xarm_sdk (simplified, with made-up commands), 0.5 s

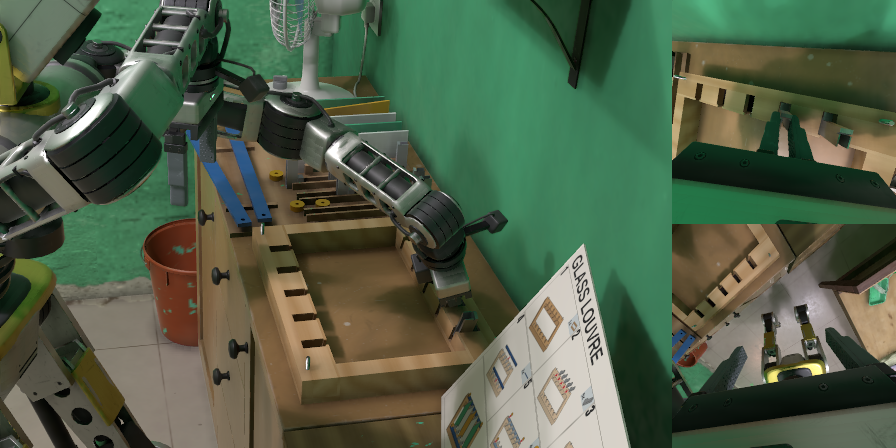R 278 -24 326, 0 0 -100, 0 -100 0, 110. L 609 177 73, 15 50 -85, 37 -83 -42, 13. Base. Camera 638 -1161 941, -13 86 -50, 98 18 5
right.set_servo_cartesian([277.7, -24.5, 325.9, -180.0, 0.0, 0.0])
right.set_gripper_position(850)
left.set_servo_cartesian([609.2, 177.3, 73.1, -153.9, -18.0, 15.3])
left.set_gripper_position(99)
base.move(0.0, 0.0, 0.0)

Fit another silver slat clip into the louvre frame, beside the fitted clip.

right.set_servo_cartesian([277.9, -24.3, 326.0, -180.0, 0.0, 0.0])
left.set_servo_cartesian([609.7, 178.3, 73.2, -153.9, -17.9, 15.3])
left.set_gripper_position(176)
base.move(-0.2, 0.0, 0.0)
